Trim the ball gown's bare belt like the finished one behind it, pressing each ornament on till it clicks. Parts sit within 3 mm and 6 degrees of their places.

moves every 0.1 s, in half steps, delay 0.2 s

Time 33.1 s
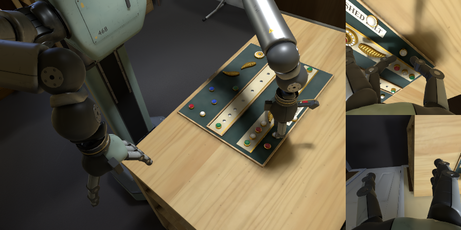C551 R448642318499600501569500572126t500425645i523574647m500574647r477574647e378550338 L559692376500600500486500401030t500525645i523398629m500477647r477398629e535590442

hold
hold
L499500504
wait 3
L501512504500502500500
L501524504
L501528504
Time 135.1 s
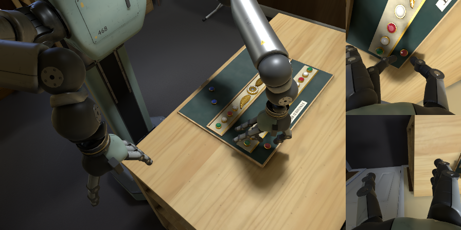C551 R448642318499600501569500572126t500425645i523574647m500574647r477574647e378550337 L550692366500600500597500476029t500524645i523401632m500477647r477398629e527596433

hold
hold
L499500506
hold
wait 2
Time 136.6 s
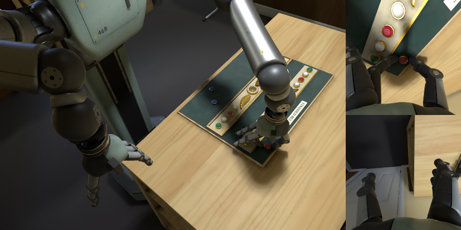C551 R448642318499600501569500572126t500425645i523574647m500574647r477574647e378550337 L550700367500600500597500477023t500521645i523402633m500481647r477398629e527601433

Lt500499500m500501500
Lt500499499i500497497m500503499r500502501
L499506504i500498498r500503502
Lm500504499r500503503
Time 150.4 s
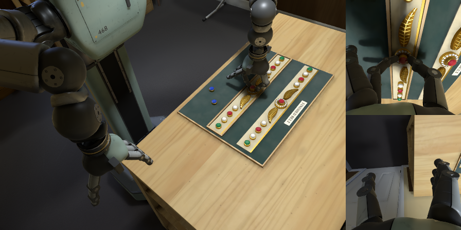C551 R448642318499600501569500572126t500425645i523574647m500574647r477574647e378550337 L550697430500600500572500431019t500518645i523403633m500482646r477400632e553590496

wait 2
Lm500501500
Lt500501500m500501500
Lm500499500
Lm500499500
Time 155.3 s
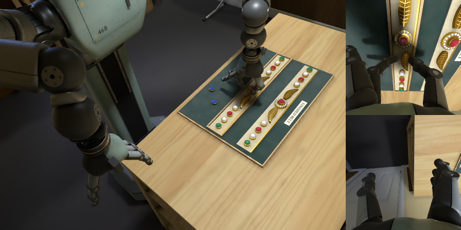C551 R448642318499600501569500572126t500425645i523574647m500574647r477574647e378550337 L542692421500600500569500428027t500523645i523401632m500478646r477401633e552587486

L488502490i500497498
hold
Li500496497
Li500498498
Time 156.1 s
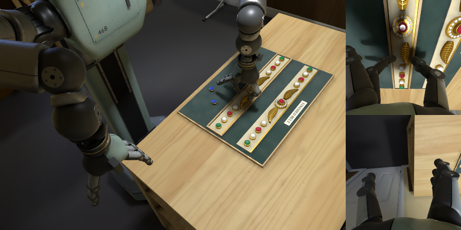C551 R448642318499600501569500572126t500425645i523574647m500574647r477574647e378550337 L539693418500600500569500427032t500526645i523399631m500476646r477397629e552588483

L500522502t500499500i500497498m500501500r500500499
L500520502t500495499i500498498m500506498r500501501
L498514502t500500501i500497497m500497501r500500499
L498506502m500498501r500497497
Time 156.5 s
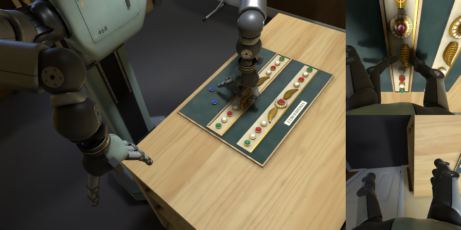C551 R448642318499600501569500572126t500425645i523574647m500574647r477574647e378550337 L539697417500600500567500426025t500523644i523399631m500480646r477399631e552591481

Li500499499r500497497
Lr500497498
L498500502t500502500
L495500505r500497497
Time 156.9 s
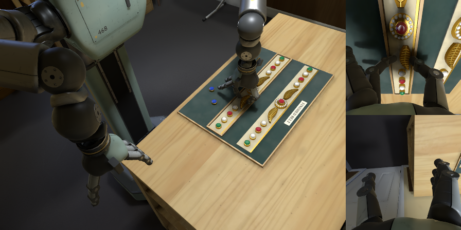C551 R448642318499600501569500572126t500425645i523574647m500574647r477574647e378550337 L539698418500600500567500426026t500522645i523398629m500478646r477400631e552591481

L493500508t500503500r500499499
L495500507r500499499
hold
L496500503
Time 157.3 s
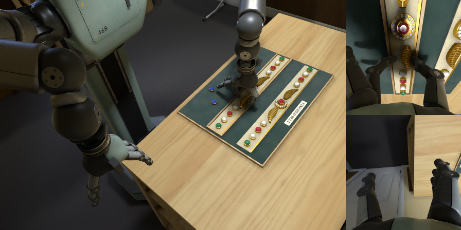C551 R448642318499600501569500572126t500425645i523574647m500574647r477574647e378550337 L538698418500600500568500426029t500525645i523398629m500478646r477398629e552591482

L498502500t500499500
L500502500
Lt500498500
hold
hold
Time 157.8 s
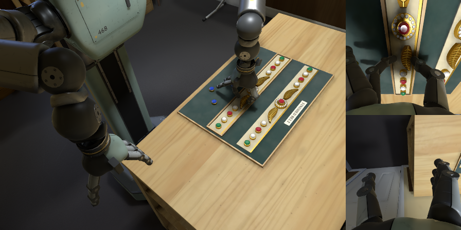C551 R448642318499600501569500572126t500425645i523574647m500574647r477574647e378550337 L538699418500600500568500426028t500524645i523398629m500478646r477397629e552591482

L502498500
L504494497t500500501m500501500
L503494495t500499500i500501501m500502500r500502502
L504498497i500503503r500503503
L502502500t500499500i500504503m500503500r500504503
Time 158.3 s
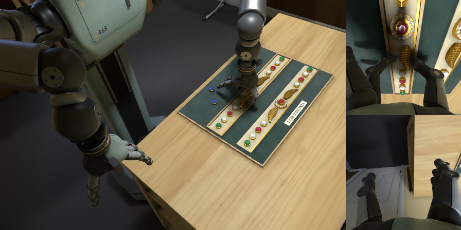C551 R448642318499600501569500572126t500425645i523574647m500574647r477574647e378550337 L539698418500600500568500426027t500523645i523398629m500479646r477397629e552591482

L498504502i500499499m500499500r500499499
Lm500499500
Lt500499500m500501500
L500504502t500495500m500505500
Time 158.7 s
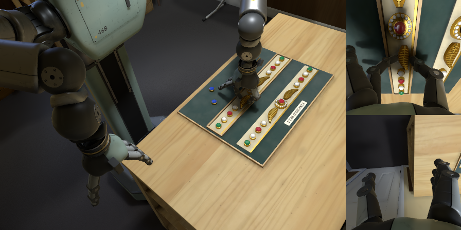C551 R448642318499600501569500572126t500425645i523574647m500574647r477574647e378550337 L539698417501600500568500426025t500522645i523399630m500480646r477399630e552591481

hold
Lm500505500
Lt500495500m500505500
L497504505m500505500
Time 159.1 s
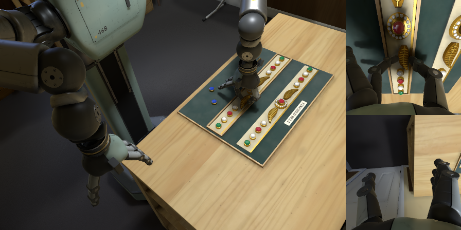C551 R448642318499600501569500572126t500425645i523574647m500574647r477574647e378550337 L540698417501600500568499426018t500520645i523398629m500484647r477398629e552591481

Lt500495500m500501500
L497504505t500498499i500501501m500503499r500501501
Lt500499499i500503502r500503502
Li500504503r500504503
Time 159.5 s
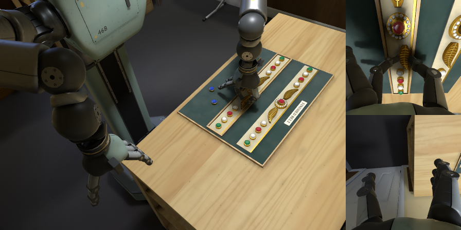C551 R448642318499600501569500572126t500425645i523574647m500574647r477574647e378550337 L540698417501600500568499426016t500519645i523397629m500485647r477398629e552591481

Li500503503r500503503
hold
hold
L497502505i500501500m500502499r500501500
L497500505
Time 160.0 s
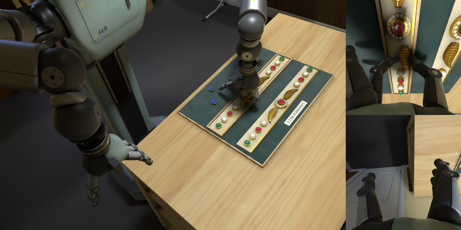C551 R448642318499600501569500572126t500425645i523574647m500574647r477574647e378550337 L540698417501600500568499426016t500520645i523401632m500486647r477401632e552591481

L498498502
L498496502r500497497
L498492502i500496496
L498488502t500498500
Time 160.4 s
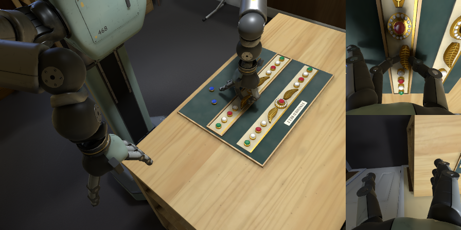C551 R448642318499600501569500572126t500425645i523574647m500574647r477574647e378550337 L540698417500600500568500426015t500520645i523405635m500487646r477405636e552591481

L497488507
L496490511
L497492513i500492493m500500501r500492493
L498494509t500496500m500503500
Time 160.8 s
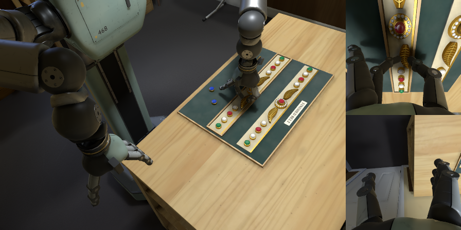C551 R448642318499600501569500572126t500425645i523574647m500574647r477574647e378550337 L539696418500600500568500426012t500518645i523405636m500488646r477405636e552590482

L497498505m500504500
Lt500496500m500505500
Lt500496500m500504500
Lt500496500m500504500
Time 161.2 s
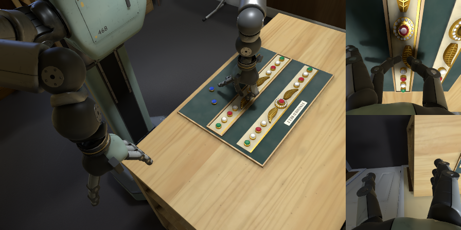C551 R448642318499600501569500572126t500425645i523574647m500574647r477574647e378550337 L539695419500600500567500426008t500515645i523402633m500490646r477402633e552590483

Lt500496500m500504500
Lt500496500
L502498498t500496500
L510498481t500495500
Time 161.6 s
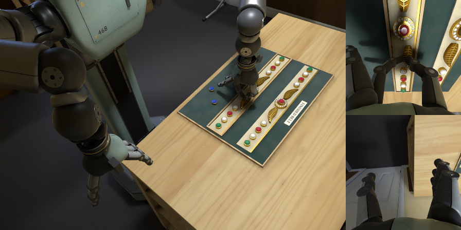C551 R448642318499600501569500572126t500425645i523574647m500574647r477574647e378550337 L539695419500600500568500426000t500511645i523401632m500495647r477401632e552590483

L516500470t500499500i500497497m500503499r500497497
L512504479t500499499i500498498m500504498r500498498
L505506493498500500500t500499499i500499499r500498499
L500506502
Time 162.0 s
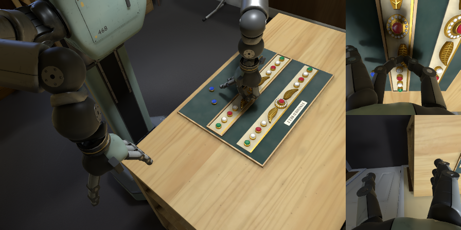C551 R448642318499600501569500572126t500425645i523574647m500574647r477574647e378550337 L541696415500600500568500426000t500509645i523401633m500494647r477401633e552590480

L499506504r500498498
Lm500503499r500501500
Lr500502502
L497502505
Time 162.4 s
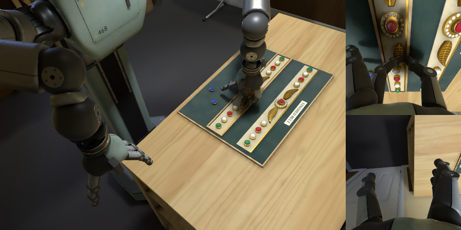C551 R448641318499600501569500572126t500425645i523574647m500574647r477574647e378550337 L542697414500600500567500426000t500510645i523403634m500496646r477400632e552591480

L495502507
L493502508r500500499
L491502508m500501500r500499499
L492502510t500498499
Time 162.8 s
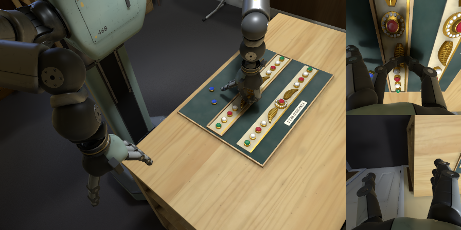C551 R448642318499600501569500572126t500425645i523574647m500574647r477574647e378550337 L541697415500600499568500426000t500511645i523403634m500497646r477402633e552591480

L492502510
hold
Lm500499500
L497502505t500498499
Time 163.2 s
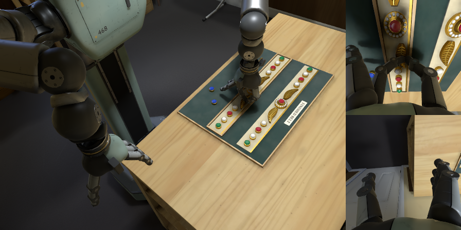C551 R448642318499600501569500572126t500425645i523574647m500574647r477574647e378550337 L540697416500600499567499426000t500511645i523403634m500498645r477403634e552591481

hold
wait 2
L499498504t500497498i500499499m500502499r500498498
L499492504i500498498m500502500
L499486504t500501499i500496497m500497500r500496497
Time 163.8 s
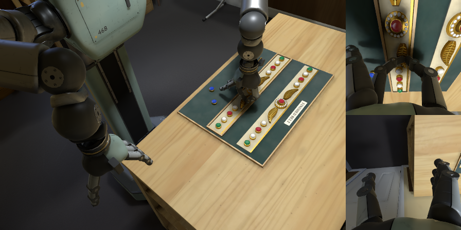C551 R448642318499600501569500572126t500425645i523574647m500574647r477574647e378550337 L540697416500600500567500426000t500511645i523403634m500497645r477403634e552591481

L499482504t500510500i500496497m500487501r500493494
L501486514505494505500t500515501m500481501r500494495
L503490526510488510500i500496496m500483501
L511494530511486512500i500496496r500497497
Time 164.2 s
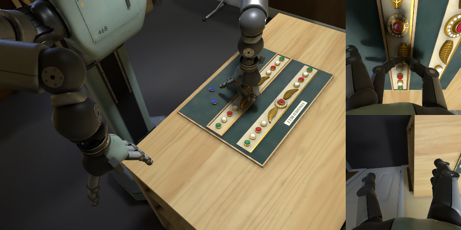C551 R448642318499600501569500572126t500425645i523574647m500574647r477574647e378550337 L540694417498600501569502427013t500517644i523401633m500486646r477400632e552590482

L514498530510488510500t500504500i500497497
L514502528
L511504522502498502500
L505504515t500499500m500501500r500497497
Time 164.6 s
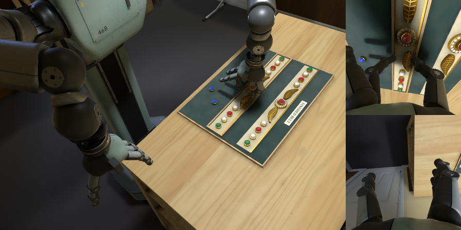C551 R448642318499600501569500572126t500425645i523574647m500574647r477574647e378550337 L543694423491599508574511434031t500525645i523398629m500476647r477400631e553590485

L504506507
L501508504
L498508502
hold
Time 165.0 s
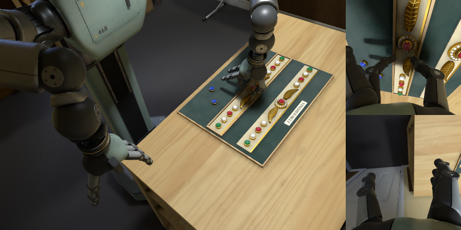C551 R448642318499600501569500572126t500425645i523574647m500574647r477574647e378550337 L544695425491599508574512434030t500525645i523398629m500477647r477400631e553591486

hold
hold
L502502500
L502506498
L502510498
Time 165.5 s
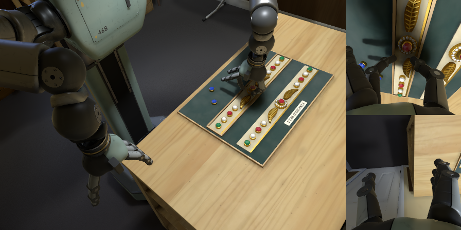C551 R448642318499600501569500572126t500425645i523574647m500574647r477574647e378550337 L544696425491599508574512434030t500524645i523398629m500477647r477400631e553591486

L500508500
L498504502
hold
L495498503
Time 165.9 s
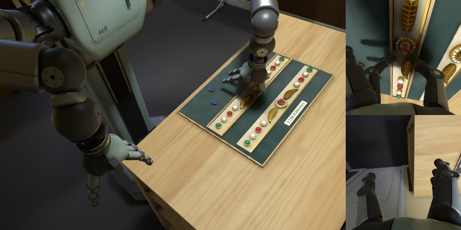C551 R448642318499600501569500572126t500425645i523574647m500574647r477574647e378550337 L545698425491599508574512434030t500524645i523398629m500477647r477400631e553592485

L491498504
L489498506
L489500506
L489500506
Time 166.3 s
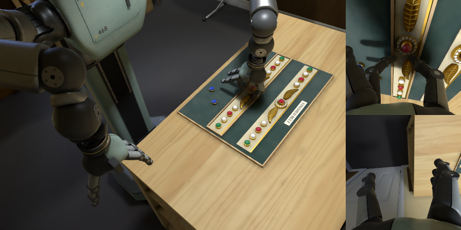C551 R448642318499600501569500572126t500425645i523574647m500574647r477574647e378550337 L543698425491599508574512434030t500524645i523398629m500477647r477400631e553592485

L489498506
L489498506e500496498
L489498506e500496498
Le500500498
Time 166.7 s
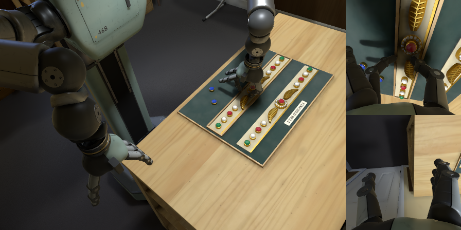C551 R448642318499600501569500572126t500425645i523574647m500574647r477574647e378550337 L541698426491599508574512434030t500524645i523398629m500477647r477400631e553592486

hold
hold
hold
hold
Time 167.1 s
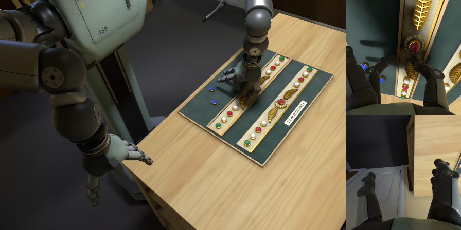C551 R448642318499600501569500572126t500425645i523574647m500574647r477574647e378550337 L540698427491599508574512434030t500524645i523398629m500477647r477400631e553592486

L498490502
L500480500500498500500
L496478493497492496500
L492482483494486493500
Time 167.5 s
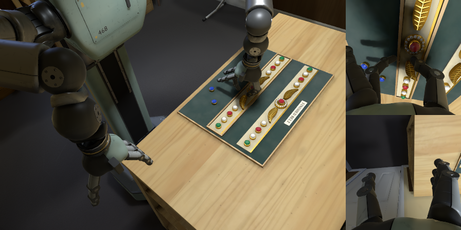C551 R448642318499600501569500572126t500425645i523574647m500574647r477574647e378550337 L540697427491599508574512434030t500524645i523398629m500477647r477400631e553591487

L490488471492482491500
L491496465492478489500
L491502469494480491500
L491504477494486493500
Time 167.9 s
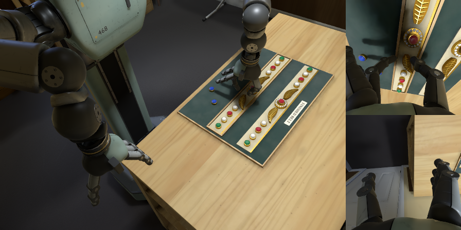C551 R448642318499600501569500572126t500425645i523574647m500574647r477574647e378550337 L539694422496600503582505442030t500524645i523398629m500477647r477400631e553591485

L496502489497492496500
hold
hold
L498498502
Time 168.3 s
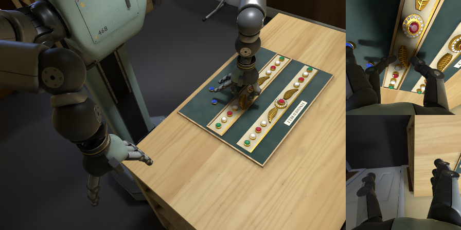C551 R448642318499600501569500572126t500425645i523574647m500574647r477574647e378550337 L538694417500600500587500451030t500524645i523398629m500477647r477400631e552592483

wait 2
L496506501500498498500t500498499m500503499r500498498
L492514502i500502502r500499499
L494518501500498500500i500499500m500502500r500498498
L496516501t500499500i500502502m500501500r500498498
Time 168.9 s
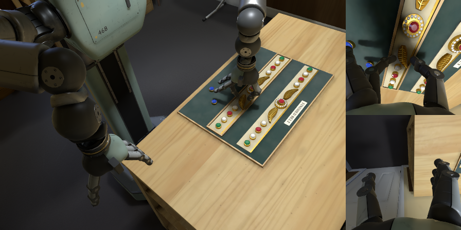C551 R448642318499600501569500572126t500425645i523574647m500574647r477574647e378550337 L538695417500600500587500451028t500524645i523398629m500478646r477400632e552593482

L498512502i500503502r500499499
L500508502t500500501i500499499m500499501r500496496
L500504502r500496496
Li500497498m500499500r500496496
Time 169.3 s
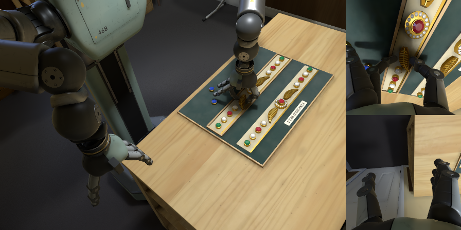C551 R448642318499600501569500572126t500425645i523574647m500574647r477574647e378550337 L537699417500600500588500452025t500523644i523402633m500480646r477402633e552594482

Lt500499500i500497497m500501500
Lt500495500m500505500
hold
Lt500495500m500505500
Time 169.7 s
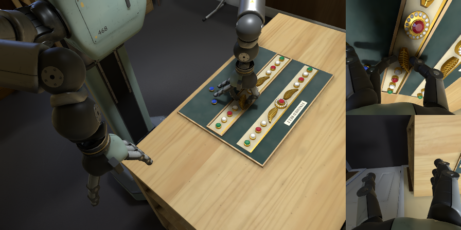C551 R448642318499600501569500572126t500425645i523574647m500574647r477574647e378550337 L537699417500600500588500452025t500522645i523399631m500480646r477402633e552594482

Lt500499499m500502499
Li500502502r500497497
Li500503503m500502499r500497498
Li500504503
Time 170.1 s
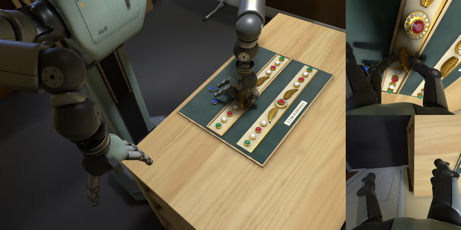C551 R448642318499600501569500572126t500425645i523574647m500574647r477574647e378550337 L537699417500600500588500452022t500520645i523398629m500481647r477402633e552594482

hold
Lr500499499
Li500501501r500501500
Lr500501501
Lr500502502
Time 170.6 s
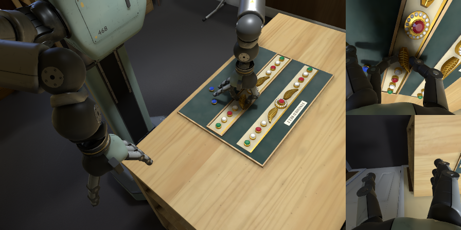C551 R448642318499600501569500572126t500425645i523574647m500574647r477574647e378550337 L537699417500600500588500452022t500521645i523402633m500481646r477401632e552594482

hold
Lt500499500r500501500
Lr500499499
hold
hold
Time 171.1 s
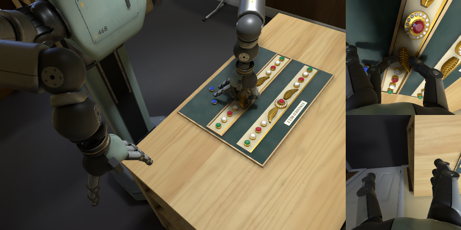C551 R448642318499600501569500572126t500425645i523574647m500574647r477574647e378550337 L537699417500600500588500452022t500521645i523403634m500481646r477403634e552594482

L498496502
L498494502
L500488500
L500486502500502500500e500488498
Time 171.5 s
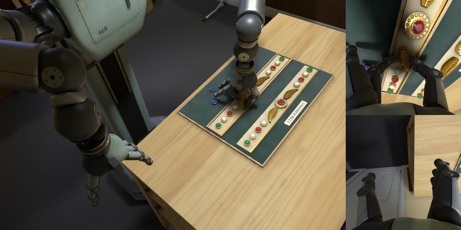C551 R448642318499600501569500572126t500425645i523574647m500574647r477574647e378550337 L537699417500600500588500452022t500521645i523403634m500482646r477403634e552594482

L502488508500510500500e501486504
L505492513500520500500t500499500
L507496513500528500500i500495495r500494495
L506498511500532500500t500496500m500504500
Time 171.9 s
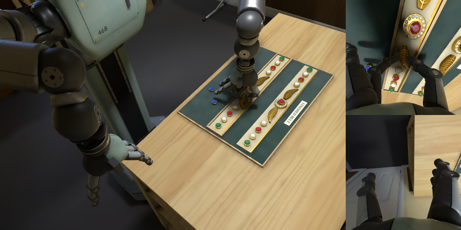C551 R448642318499600501569500572126t500425645i523574647m500574647r477574647e378550337 L538696419500600500584500445020t500520645i523403634m500483646r477403634e552592483

L504498507500530500500t500496500i500495496
L501498506500524500500t500496500
L500500502500514500500t500496500m500504500r500499499
Lt500496500m500504500
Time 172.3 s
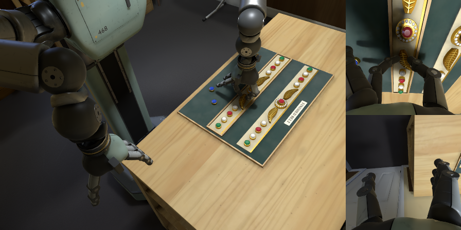C551 R448642318499600501569500572126t500425645i523574647m500574647r477574647e378550337 L539696420500600500571500430014t500517645i523397629m500486646r477398630e553591485

Lt500496500m500504500
L498498502t500496500m500504500
Lt500499499m500502499r500499499
Lt500499499i500502501r500499499
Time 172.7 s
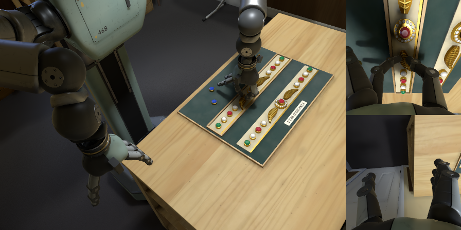C551 R448642318499600501569500572126t500425645i523574647m500574647r477574647e378550337 L539696420500600500568500427008t500514645i523397629m500489647r477399630e553591485

L498496500500492500500t500501499i500501501m500500499
L498492498500482500500t500505500m500495500
L495492495500476500500t500508500i500499499m500491500r500498498
L492496493500472500500t500508500m500490500
